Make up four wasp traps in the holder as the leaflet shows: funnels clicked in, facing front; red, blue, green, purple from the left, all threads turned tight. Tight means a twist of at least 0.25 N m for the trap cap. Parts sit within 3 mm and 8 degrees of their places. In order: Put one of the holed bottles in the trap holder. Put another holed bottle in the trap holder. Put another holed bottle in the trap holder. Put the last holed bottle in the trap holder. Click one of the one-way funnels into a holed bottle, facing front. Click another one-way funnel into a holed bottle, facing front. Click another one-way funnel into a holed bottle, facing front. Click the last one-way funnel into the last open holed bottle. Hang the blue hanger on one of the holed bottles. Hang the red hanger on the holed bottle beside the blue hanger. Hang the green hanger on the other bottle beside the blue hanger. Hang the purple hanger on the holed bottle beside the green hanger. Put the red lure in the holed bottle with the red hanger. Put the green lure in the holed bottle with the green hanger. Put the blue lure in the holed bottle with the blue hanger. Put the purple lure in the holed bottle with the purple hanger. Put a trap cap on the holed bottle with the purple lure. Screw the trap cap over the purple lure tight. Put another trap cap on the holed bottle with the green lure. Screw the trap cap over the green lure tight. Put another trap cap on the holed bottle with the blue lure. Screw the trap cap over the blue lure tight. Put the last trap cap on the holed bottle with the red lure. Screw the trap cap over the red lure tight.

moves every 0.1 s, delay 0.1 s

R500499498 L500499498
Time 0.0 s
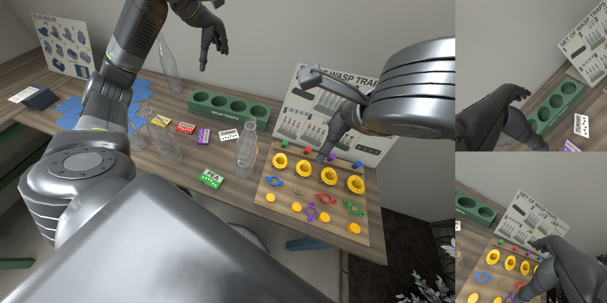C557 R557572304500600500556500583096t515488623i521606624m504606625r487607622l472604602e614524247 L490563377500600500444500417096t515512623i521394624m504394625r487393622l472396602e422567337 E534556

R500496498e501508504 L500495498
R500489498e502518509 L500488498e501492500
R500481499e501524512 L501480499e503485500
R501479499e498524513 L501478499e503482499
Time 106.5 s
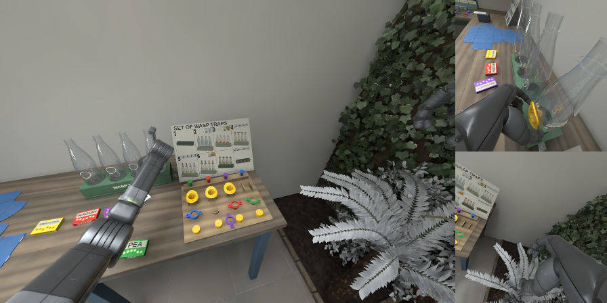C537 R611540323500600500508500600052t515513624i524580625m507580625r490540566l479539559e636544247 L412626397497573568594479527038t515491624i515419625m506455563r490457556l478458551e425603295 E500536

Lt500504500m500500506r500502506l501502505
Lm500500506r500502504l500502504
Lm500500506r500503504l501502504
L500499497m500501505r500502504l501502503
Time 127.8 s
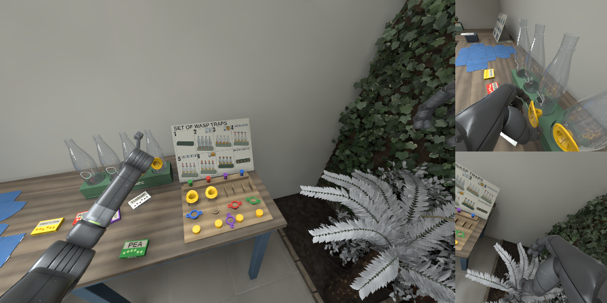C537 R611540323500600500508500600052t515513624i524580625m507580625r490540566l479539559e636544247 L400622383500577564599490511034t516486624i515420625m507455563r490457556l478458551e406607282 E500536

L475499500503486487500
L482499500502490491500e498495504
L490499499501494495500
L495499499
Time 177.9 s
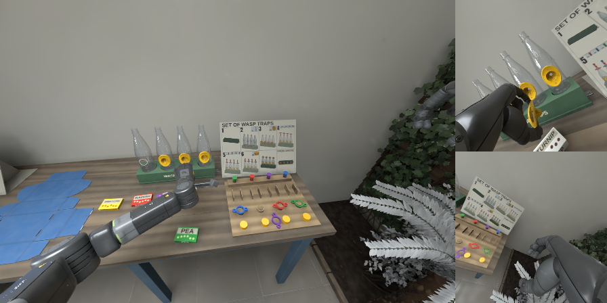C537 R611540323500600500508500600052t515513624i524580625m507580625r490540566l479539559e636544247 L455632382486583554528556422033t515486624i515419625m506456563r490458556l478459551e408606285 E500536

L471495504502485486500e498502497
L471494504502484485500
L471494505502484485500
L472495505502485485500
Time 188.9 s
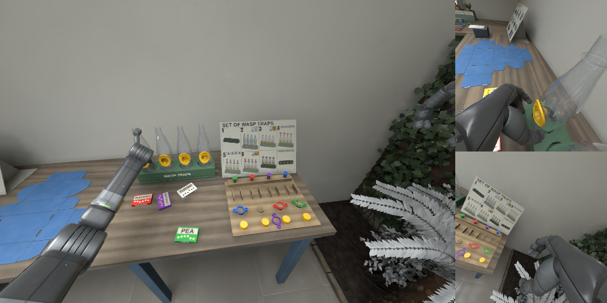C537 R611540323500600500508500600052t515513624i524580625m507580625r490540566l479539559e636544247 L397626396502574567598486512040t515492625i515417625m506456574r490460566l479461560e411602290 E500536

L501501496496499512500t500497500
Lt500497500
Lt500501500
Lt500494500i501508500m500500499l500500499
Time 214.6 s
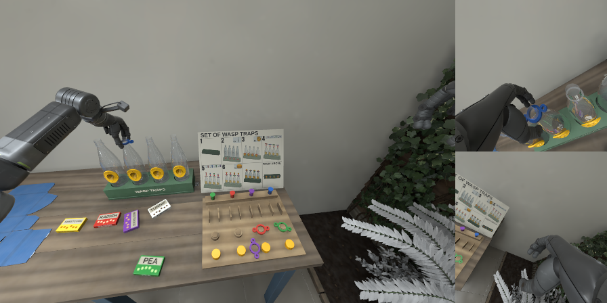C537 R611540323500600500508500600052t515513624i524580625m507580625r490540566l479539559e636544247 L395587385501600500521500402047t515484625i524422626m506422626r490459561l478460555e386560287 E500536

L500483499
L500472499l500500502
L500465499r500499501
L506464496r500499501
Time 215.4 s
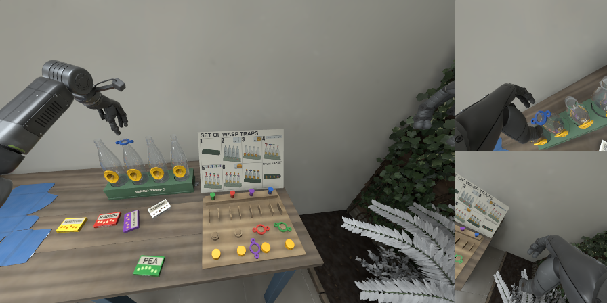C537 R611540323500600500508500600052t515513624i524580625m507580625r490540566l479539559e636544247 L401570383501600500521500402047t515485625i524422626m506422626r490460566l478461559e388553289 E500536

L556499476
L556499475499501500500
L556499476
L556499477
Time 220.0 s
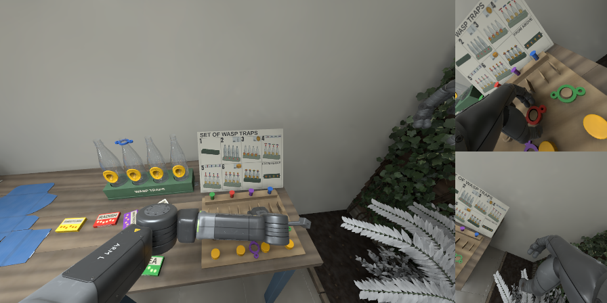C537 R610540323500600500508500600052t515513624i524580625m507580625r490540566l479539559e635544248 L533653330500600500510500401046t515484625i524423626m506423626r490460566l478461559e456597301 E500536

Lt500495500i500506500m500505500
L499499500t500499500i500502500m500501500
Lt500494499i499504499m500503499r500500499
Lt500489498i499505499m500504499r500500497l501500497
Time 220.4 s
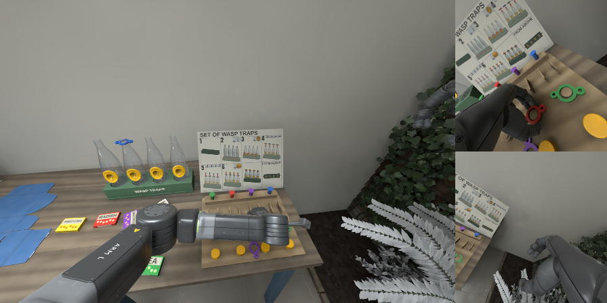C537 R610540323500600500508500600052t515513624i524580625m507580625r490540566l479539559e635544248 L533653330500600500510500401035t515479625i524429626m506428626r490460566l478461559e456597301 E500536

Lt500491498
Lt501491498i500506499m500504499r500500497
Lm500505499r500500497l501499498
Ll501499498
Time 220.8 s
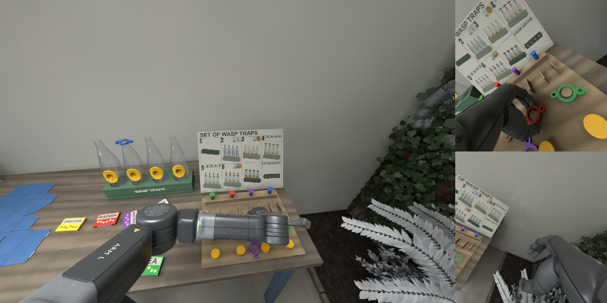C537 R610540323500600500508500600052t515513624i524580625m507580625r490540566l479539559e635544248 L533653330500600500510500401033t515477624i524430626m506429625r490460563l479461556e456597301 E500536

Lr500500497l500500498
Ll500500498
Lt501490498r500499497l500500498
L498491499l500499498
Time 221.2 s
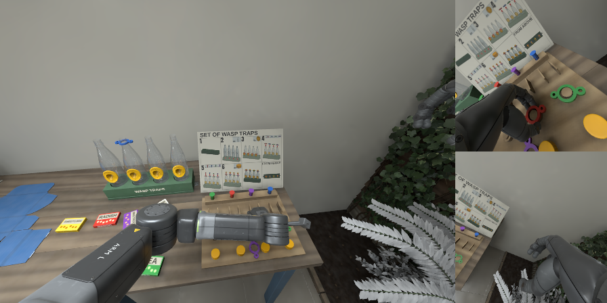C537 R610540323500600500508500600052t515513624i524580625m507580625r490540566l479539559e635544248 L533653330500600500510500401032t515477624i524430626m506430625r491460559l479460553e456597301 E500536

L497477500500499499500m500505498
L489462502r499499498l500499499
L478454507t501489498l500499499e481480512
L468450510e472476514
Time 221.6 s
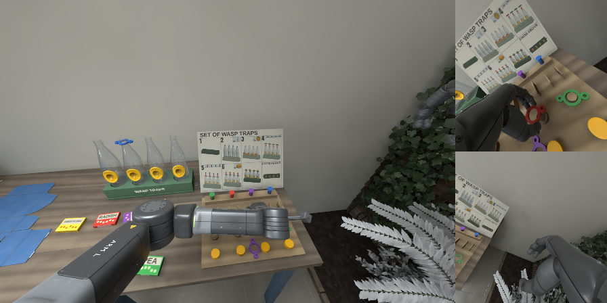C537 R610540323500600500508500600052t515513624i524580625m507580625r490540566l479539559e635544248 L530643331500600500511500401032t515477624i524430626m506430625r490458557l479459552e454595303 E500536

L463449512t502488498i499506499r500499499e468475513
L462450512e468476511
L462450512e468473509
L463450512i499507498e467460510
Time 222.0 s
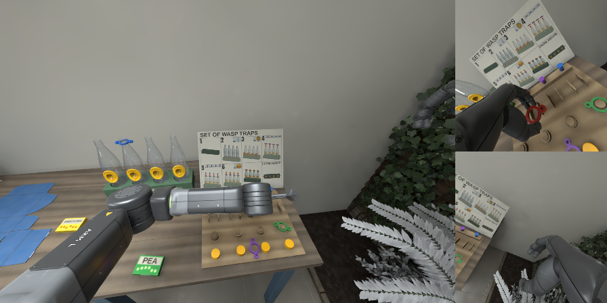C537 R610540323500600500508500600052t515513624i524580625m507580625r490540566l479539559e636544247 L517625335501600500511500401032t516477624i524430626m506430625r490457556l478458551e442586307 E500536

L462449512e465449509
L462450512e466451505
L462449512e467461500
L462450511e469472496
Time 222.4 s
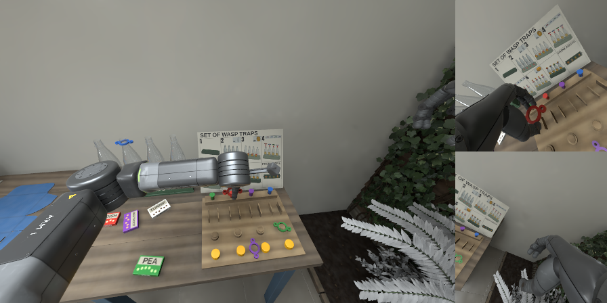C537 R611540323500600500508500600052t515513624i524580625m507580625r490540566l479539559e636544247 L503606340500600500511500401032t516477624i524431625m506430625r490457556l478458551e428570310 E500536

L462449511e470474494
L461451511e470475492
L460452513e468467489
L457456514e467467486
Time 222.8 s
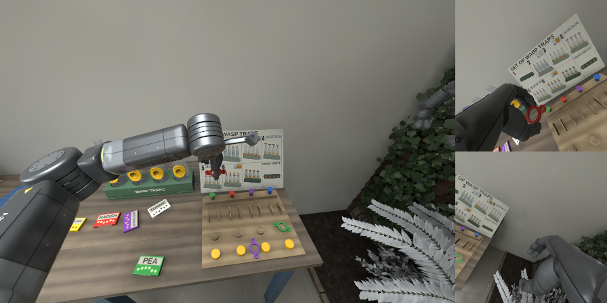C537 R611540323500600500508500600052t515513624i524580625m507580625r490540566l479539559e636544247 L489587344501600500511500401032t516477624i524431625m506430625r490457556l478458551e417559308 E500536

L453459515e466474484
L448467516e467484481
L445472517
L442480518
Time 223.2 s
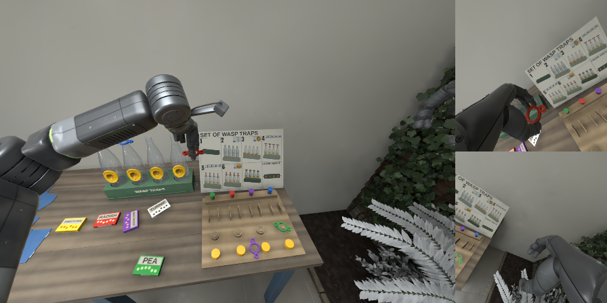C537 R611540323500600500508500600052t515513624i524580625m507580625r490540566l479539559e636544247 L471573351500600500511500401032t516477624i524431625m506430625r490457556l478458551e404549302 E500536

L441486518
L440493519
L440498519
L440500519
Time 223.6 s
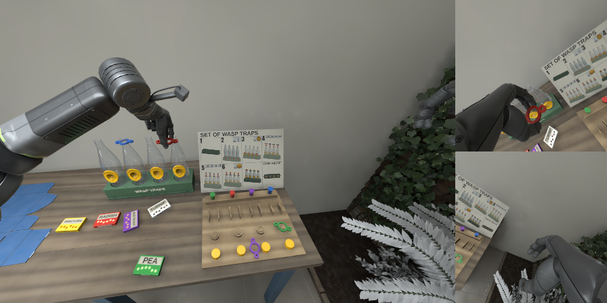C537 R611540323500600500508500600052t515513624i524580625m507580625r490540566l479539559e636544247 L449568358500600500511500401032t516477624i524431625m506430625r490457556l478458551e392549293 E500536

L439501519
L439502519
L439503519
L439504519
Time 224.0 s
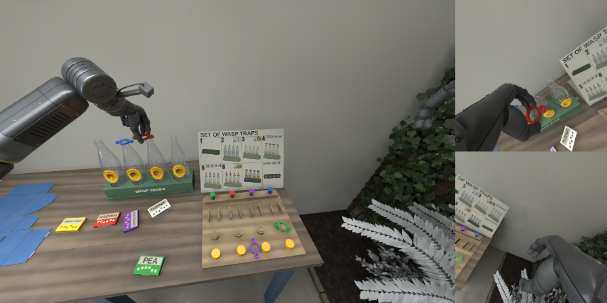C537 R611540323500600500508500600052t515513624i524580625m507580625r490540566l479539559e636544247 L427569365500600500511500401032t516477624i524431625m506430625r490457556l478458551e384552286 E500536

L440505519
L441506519
L441507519
L440507519e499500498
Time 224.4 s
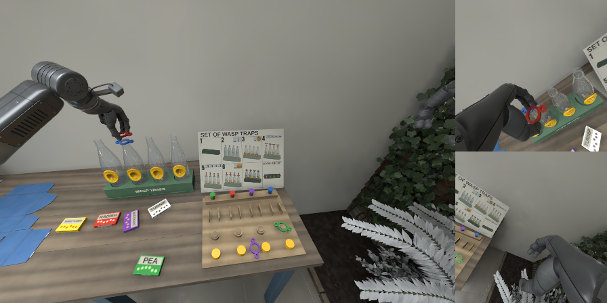C537 R611540323500600500508500600052t515513624i524580625m507580625r490540566l479539559e636544247 L404571373500600500511500401032t516477624i524431625m506430625r490457556l478458551e381554282 E500536

L440507519e502495503
L441506519e507495509
L441507519e512494515
L451506516
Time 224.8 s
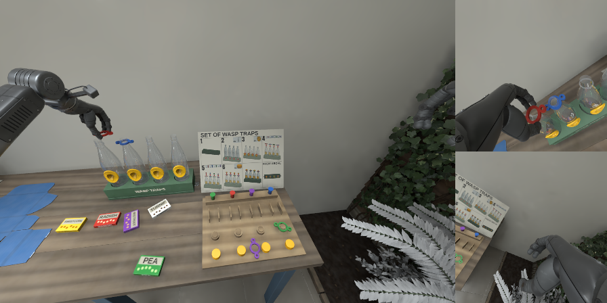C537 R611540323500600500508500600052t515513624i524580625m507580625r490540566l479539559e636544247 L381574380501600500512500401032t516477624i524431625m506430625r490457556l478458551e382553283 E500536

L464504511t500488498i499506499
L481501506
hold
L499498500
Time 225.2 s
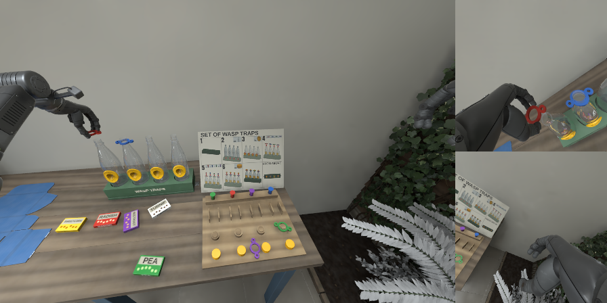C537 R611540323500600500508500600052t515513624i524580625m507580625r490540566l479539559e636544247 L368576384500600500512500401032t515477625i524431626m506430625r490457556l478458551e387551288 E500536

Lt501489498
Lt501490498i499505499m500504499
Lt501491498
hold
hold
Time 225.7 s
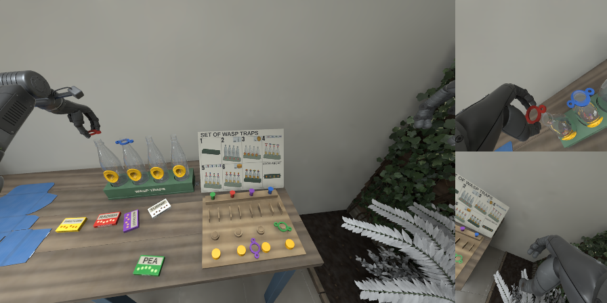C537 R611540323500600500508500600052t515513624i524580625m507580625r490540566l479539559e636544247 L368576385500600500512500401032t515477625i524430626m506430625r490457556l478458551e387550289 E500536

Lt501489498m500505499
Lt501488498i499506499
L501498499
hold
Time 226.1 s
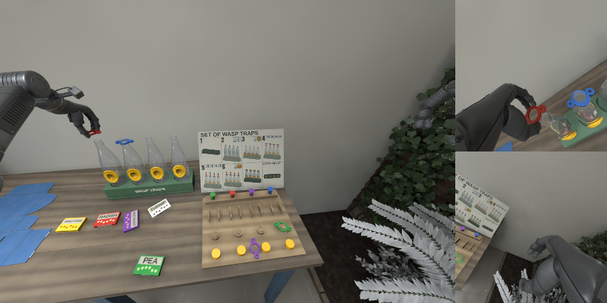C537 R611540323500600500508500600052t515513624i524580625m507580625r490540566l479539559e636544247 L368576385500600500512500401032t515477624i524430626m506429625r490457556l478458551e387550289 E500536

Lt501490498
Lt501491498i500505498
L500499499500500499500t501492499i500505499m500504499
hold
L500500498502500500500t502489498i499505499m500505498
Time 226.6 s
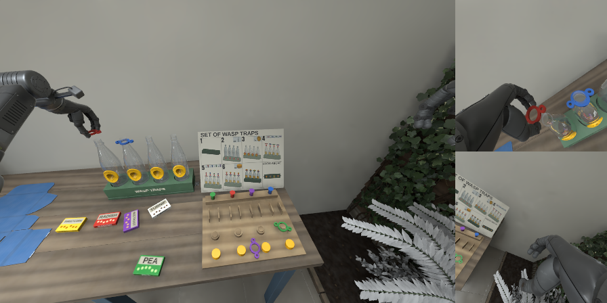C537 R611540323500600500508500600052t515513624i524580625m507580625r490540566l479539559e636544247 L369576385500600500512500401032t515478625i524431625m506430625r490457556l478458551e387550289 E500536

L501501497505500501500
L502503495508500501500t501491498i499504499m500504499
L503503494510500501500t501492498m500503499
L503503493510500501500t500491498
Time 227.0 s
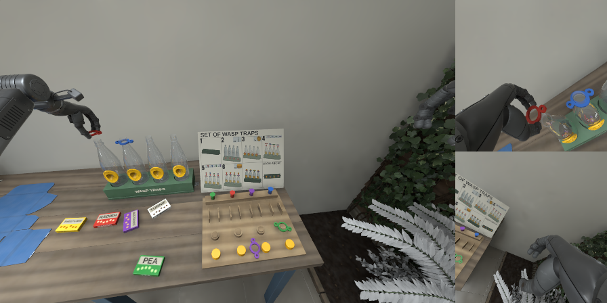C537 R611540323500600500508500600052t515513624i524580625m507580625r490540566l479539559e636544247 L369576384500600505512505401032t516478625i524430625m506430625r490457556l478458551e384553285 E500536

L503503493510501501500t501489498i499506499m499505499
L503503494510501501500t501488498
L503504495510501501500
L503504495509500501500m500505498
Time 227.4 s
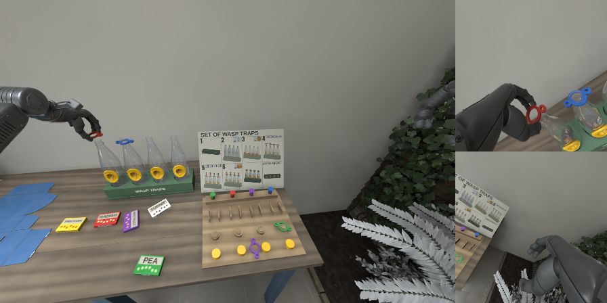C537 R611540323500600500508500600052t515513624i524580625m507580625r490540566l479539559e636544247 L370578383498598519511519402032t516477624i524430626m506430625r490457556l478458551e377558276 E500536

L503504495508500500500
L502505496506500500500t501490498
L502505497504501500500
L501505499
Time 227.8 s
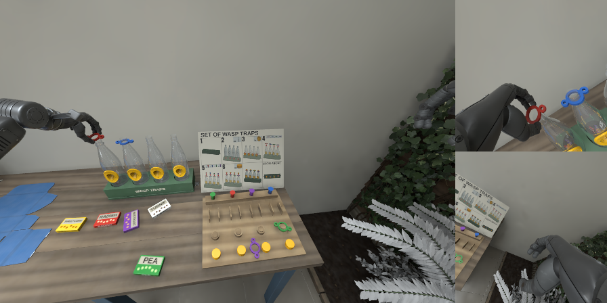C537 R611540323500600500508500600052t515513624i524580625m507580625r490540566l479539559e636544247 L371580382497596529510529405032t516477625i524430626m506430625r490457556l478458551e373561269 E500536

L500504501t500489498
L499503503499500500500
L500501505497500500500
L500500505492499499500
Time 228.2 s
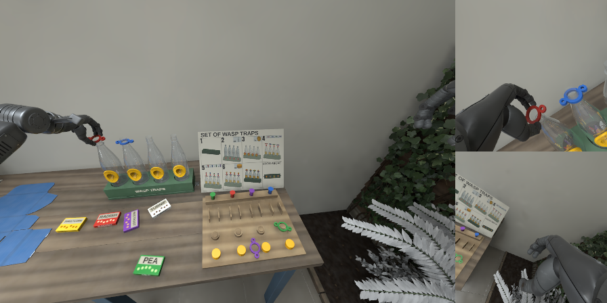C537 R611540323500600500508500600052t515513624i524580625m507580625r490540566l479539559e636544247 L371582382497595530510530405032t515477625i524430626m506430625r490457556l478458551e373562269 E500536

L500500505487500498500
L500502504483500498500
L501503504482500499500
L501504502485500499500
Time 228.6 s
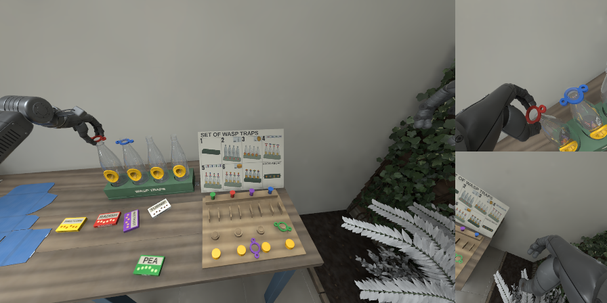C537 R611540323500600500508500600052t515513624i524580625m507580625r490540566l479539559e636544247 L371583383499599516510516402032t515477625i524431626m506430625r490457556l478458551e378560277 E500536

L501504500490500499500
L500505498495500500500
L500505498497500500500
L499505498
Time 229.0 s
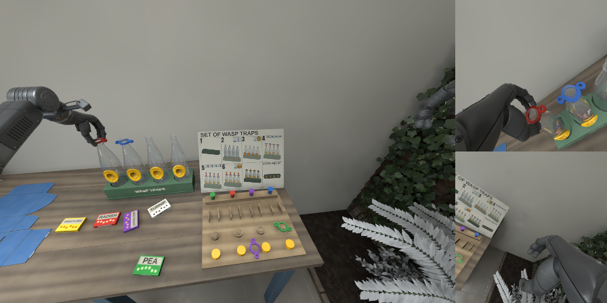C537 R611540323500600500508500600052t515513624i524580625m507580625r490540566l479539559e636544247 L371585383500600501510501401032t515477625i524431626m506430625r490457556l478458551e383557284 E500536

L500505498
L500504498
L500502499
hold
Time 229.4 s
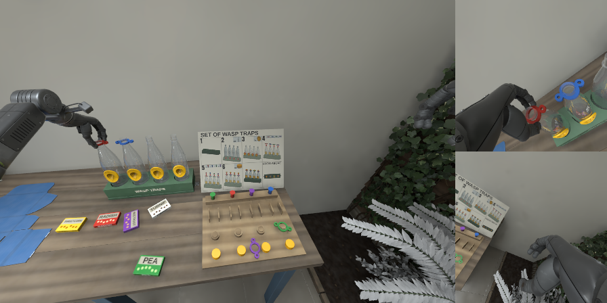C537 R611540323500600500508500600052t515513624i524580625m507580625r490540566l479539559e636544247 L372587383500600499510499401032t515477625i524431626m506430625r490457556l478458551e383557285 E500536

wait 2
Lt500495499i500503499m500502499
Lt501500500i500501500m500501500
Lt500501500i500499500m500499500
Lt500501500i500498500m500498500
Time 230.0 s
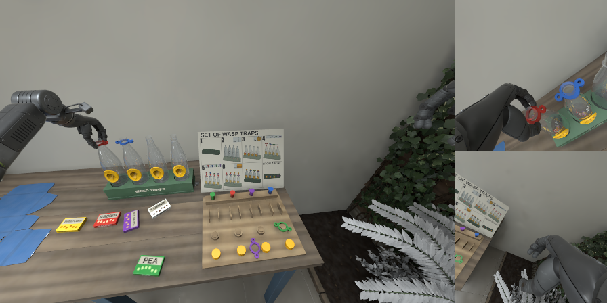C537 R611540323500600500508500600052t515513624i524580625m507580625r490540566l479539559e636544247 L372587383500600499510499401033t515478625i524430625m506430625r490457556l478458551e383558285 E500536

Lt500502500i500497500m500497500
Lt500502500i500497500m500497500
Lt500505500i500494500m500495500r500500503l500501503
Lr500501503
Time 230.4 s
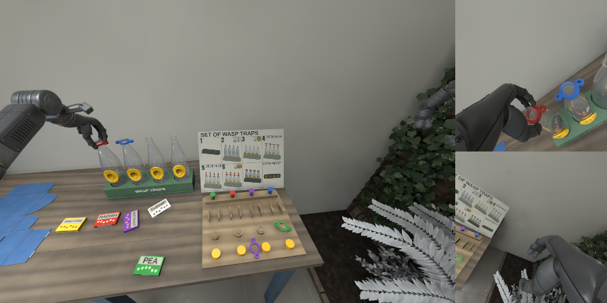C537 R611540323500600500508500600052t515513624i524580625m507580625r490540566l479539559e636544247 L372587383500600499510499401039t515481625i524427626m506427625r490457556l478458551e383558285 E500536

Lr500502507l501502506
Lt500501500r500501504
L500493499r500500504l500500503
L500482499r500500502l500500502
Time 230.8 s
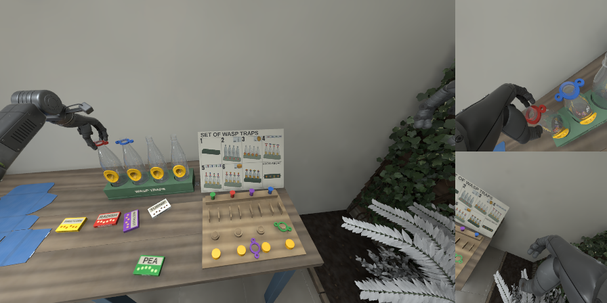C537 R611540323500600500508500600052t515513624i524580625m507580625r490540566l479539559e636544247 L372587383500600499510499401047t515484625i524422626m506423625r490459562l479461557e383558285 E500536

L504471498m500499500r500500502
L511467496500501500500r500500502
L524470492500503500500l500500501e496488494
L540476488500505500500r500501501
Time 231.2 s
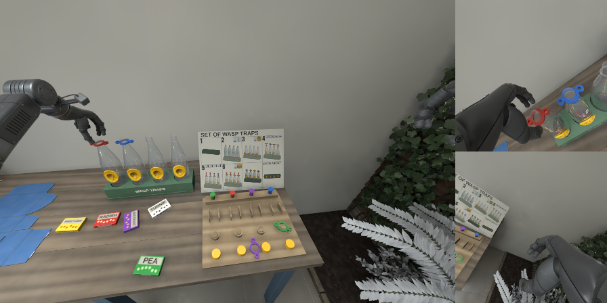C537 R611540323500600500508500600052t515513624i524580625m507580625r490540566l479539559e636544247 L373579383501600499510499401047t515485625i524422626m506422625r490459564l478461559e384554286 E500536

L551482484500506500500r500501501
L557485483500506500500
L557486482500506500500
L558486483500506500500
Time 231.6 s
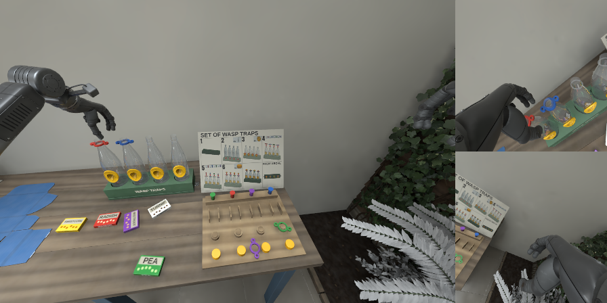C537 R611540323500600500508500600052t515513624i524580625m507580625r490540566l479539559e636544247 L390572378500600500503500400047t515485625i524422626m506422625r490460566l478460559e381553282 E500536

L558486483500506500500
L558486483500506499500e504494507
L558487483500507499500
L558488483500507499500
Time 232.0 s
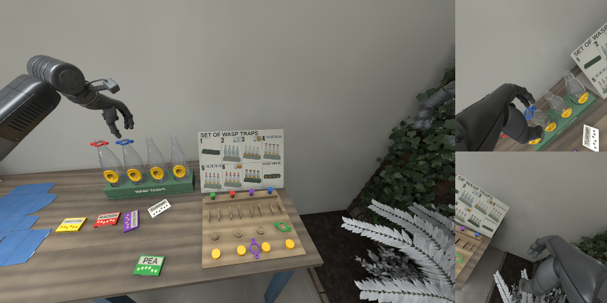C537 R611540323500600500508500600052t515513624i524580625m507580625r490540566l479539559e636544247 L413567372500600500495500400047t515485625i524422626m506422625r490460566l478460559e382552283 E500536

L558490483499506500500
L558490483500506500500
L558492483500506500500
L558494483500507500500e518492516
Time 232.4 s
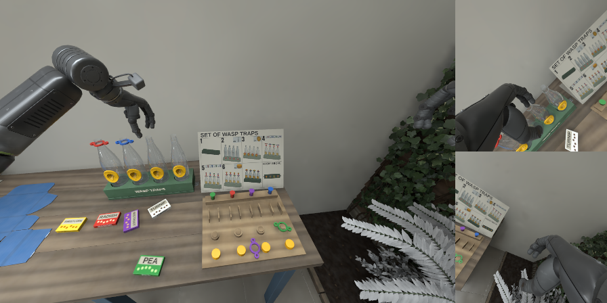C537 R611540323500600500508500600052t515513624i524580625m507580625r490540566l479539559e636544247 L435563365500600500487500401047t515485625i524422626m506422625r490460566l478460559e386550288 E500536

L558496483499507500500
L557497483499506499500
L558499483500506499500
L558501483500506499500
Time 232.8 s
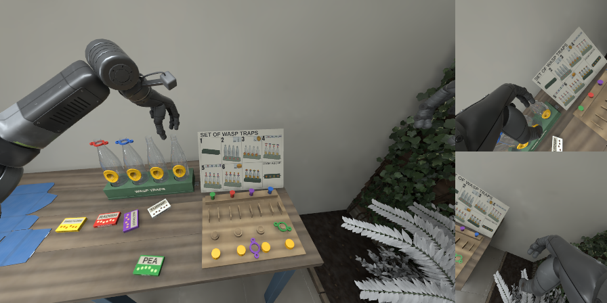C537 R611540323500600500508500600052t515513624i524580625m507580625r490540566l479539559e636544247 L457561359500600499479499402047t515485625i524422626m506422625r490460566l478460559e394548295 E500536

L557506483500507500500
L556511483500507500500
L555518483500507500500e529502516
L553524484500507499500
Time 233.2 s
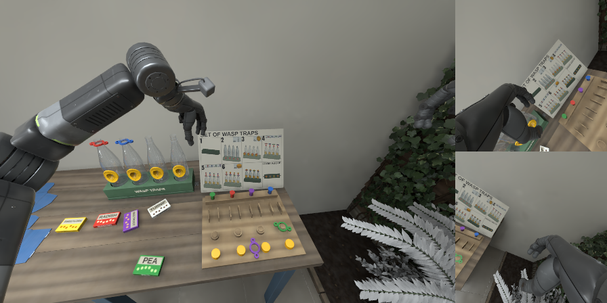C537 R611540323500600500508500600052t515513624i524580625m507580625r490540566l479539559e636544247 L479563353500600500470500405047t515485625i524422626m506422625r490460566l478460559e405547302 E500536

L549530485500507500500
L546535486500507500500
L542539486501507500500
L540544487500506499500
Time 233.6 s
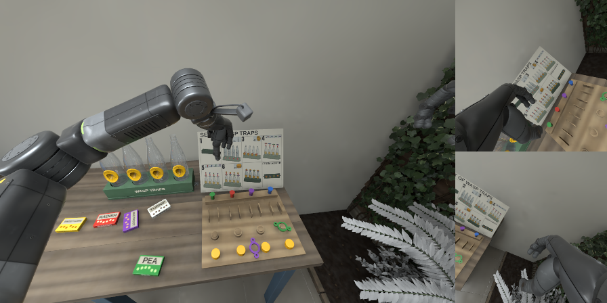C537 R611540323500600500508500600052t515513624i524580625m507580625r490540566l479539559e636544247 L499574348499600500462499408047t515485625i524422626m506422625r490460566l478460559e416550308 E500536

L537545488500506499500
L536546489500506499500e525522506
L535547489501506500500
L535547489501506500500
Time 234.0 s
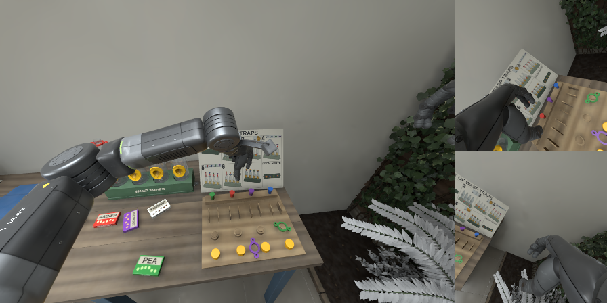C537 R611540323500600500508500600052t515513624i524580625m507580625r490540566l479539559e636544247 L514591343500600500454499411047t515485625i524422626m506422625r490460566l478460559e425559311 E500536

L535547489500506499500
L535547489500506499500
L535547489500506500500
L535547488501507500500
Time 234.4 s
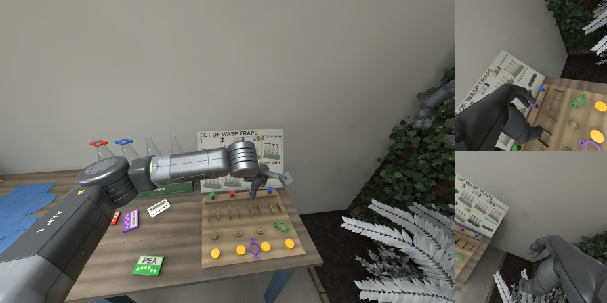C537 R611540323500600500508500600052t515513624i524580625m507580625r490540566l479539559e635544247 L528609340500600500447500415047t515485625i524422626m506422625r490460566l478460559e435569311 E500536

L536547488501507500500e531523495
L536548489500506499500e532523493
L536547489500506499500e534522491
L535547489500506499500
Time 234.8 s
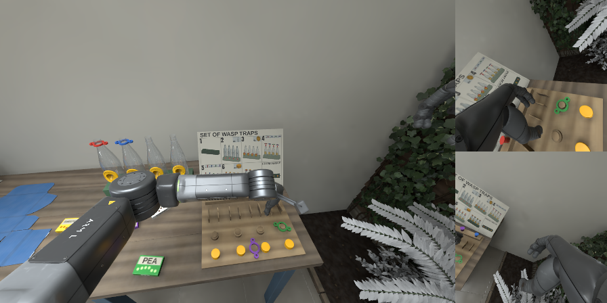C537 R610540323500600500508500600052t515513624i524580625m507580625r490540566l479539559e635544247 L542628336500600500440500420047t515485625i524422626m506422625r490460566l478460559e447579310 E500536

L530540490501505500500
L521529493501504500500
L511515496
L503505498500501499500
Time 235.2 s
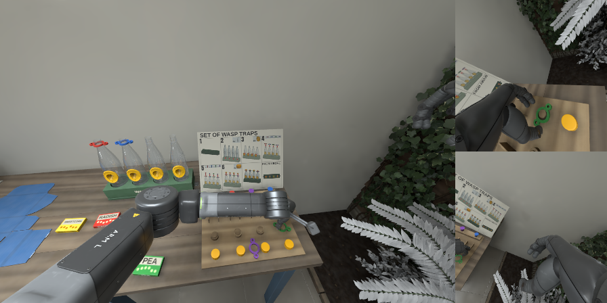C537 R610540323500600500508500600052t515513624i524580625m507580625r490540566l479539559e635544247 L553644332499600500435500424047t515485625i524422626m506422625r490460566l478460559e458587306 E500536

L500500499
hold
hold
hold
